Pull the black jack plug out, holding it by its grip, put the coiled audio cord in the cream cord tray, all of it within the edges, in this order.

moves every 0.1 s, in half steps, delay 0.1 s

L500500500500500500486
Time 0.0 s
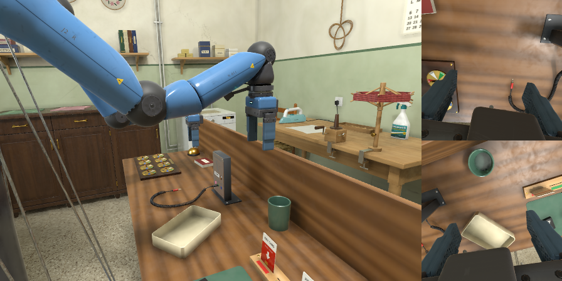C514 R533551420500600500523500403094e466516385 L480576524500600500522500403094e416535481

R503500490500502500500 L501502491501500498500
R510498476500506500500 L502506480501498494472
R521498452500510500500 L504514461503496488500
R530500429500516500500 L508522440506496482462
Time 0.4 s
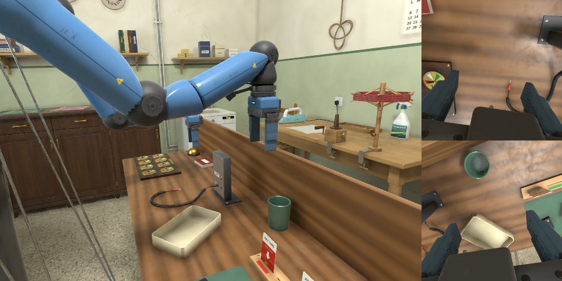C514 R535551416500600500520500402094e466517384 L481577521503600501524500403083e414536480

R535500414500518500500 L512528424508494479500
R532500405500520500500 L515532416507494476479
R530498406500520500500 L520536414508494475500
R525500410500518500500 L524538416506494474500
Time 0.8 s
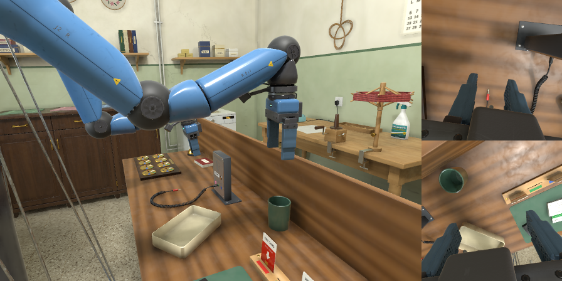C514 R543551397500600500505500400094e469516376 L484583504519598507528501404040e403541469

R518500430500514500500 L525540417506494474500
R512500452498510499500 L529540419506494474500
R506498474498506499500 L529538427507494476500
L529536436506494478500
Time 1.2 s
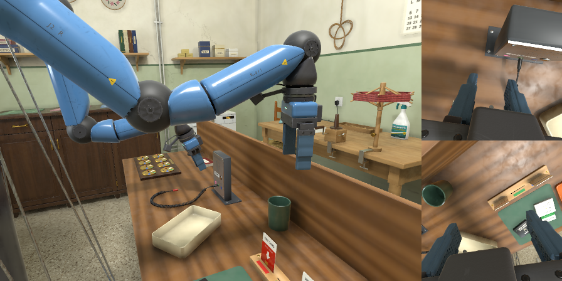C514 R546551383500600500496500400094e471516368 L490592486537592514533501405040e391543462

L522528450504496481500
L515516470502498489500
L509508484501498494500
L503504495
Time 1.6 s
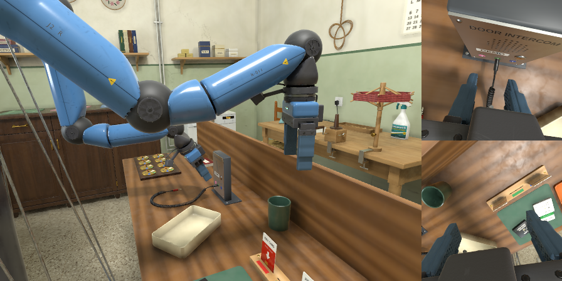C514 R546551383500600500495500400094e472516368 L495597477546587518536500407040e388543461

hold
hold
L500500500500502500482
L506510501
L514520504
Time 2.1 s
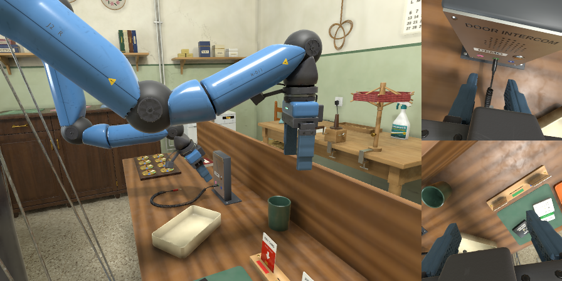C514 R546551383500600500495500400094e472516368 L495598477547586518535500406040e387543460

L520530505
L523534504
L520532502
L516526505
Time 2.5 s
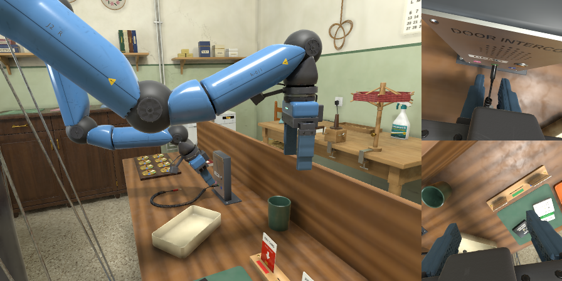C514 R546551383500600500495500400094e472516368 L499604478547587518535500406022e392543461

L511520504
L508516502
L505508503
hold
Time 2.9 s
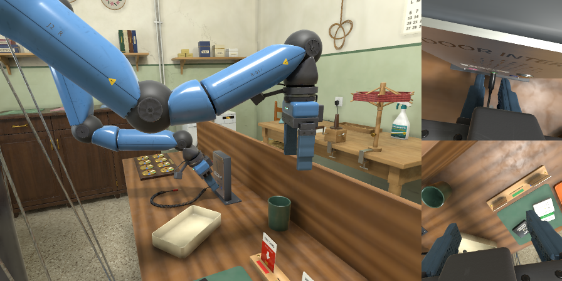C514 R546551383500600500495500400094e472516368 L502609478547586518535500406022e396543461

L500500500
L498500499500500500478
hold
hold
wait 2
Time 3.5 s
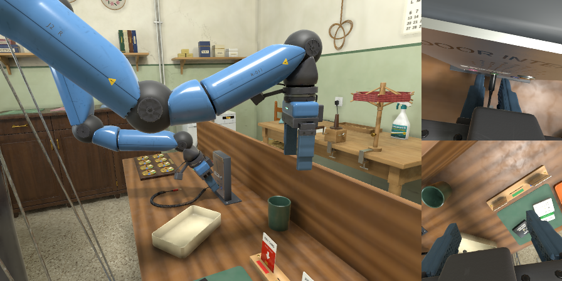C514 R546551383500600500495500400094e472516368 L502609479547587518535500406021e396543461

hold
L498500499
L490500497
L481500493
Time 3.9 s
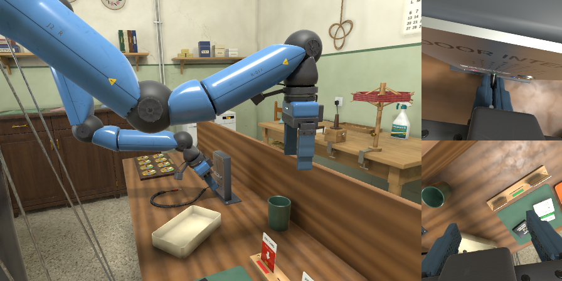C514 R546551383500600500495500400094e472516368 L502609478547586518535500406006e396543461

L471500490
L464500486
L469498489
R498498499 L481498493
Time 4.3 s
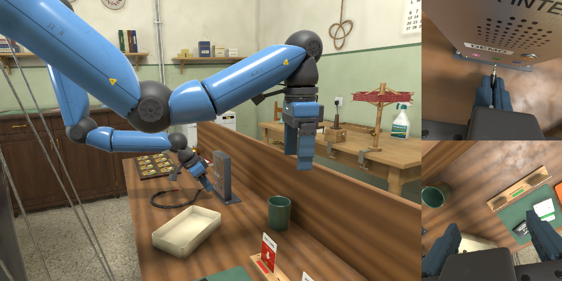C514 R546551383500600500495500400094e472516368 L496610476547586518535500406006e391543461

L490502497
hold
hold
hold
